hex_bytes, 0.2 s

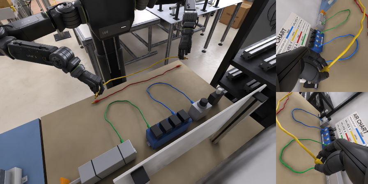R -206 481 411, 1 98 -19, 99 -3 -11, 9, tips 13 27 105, 20 49 106, 5 48 105, -8 36 47, -18 35 43. L 239 482 662, 16 98 -11, 41 3 91, 9, tips 13 -28 104, 21 -50 105, 5 -49 105, -9 -36 47, -18 -35 43. Base. Camera 1505, -3 77 64, 100 4 0

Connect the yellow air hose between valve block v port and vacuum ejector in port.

829A057A8789824551FFF8008008008008008008008008008008008008008008007837147B6885823AA7FFF800800800800800800800800800800800800800800800800800800
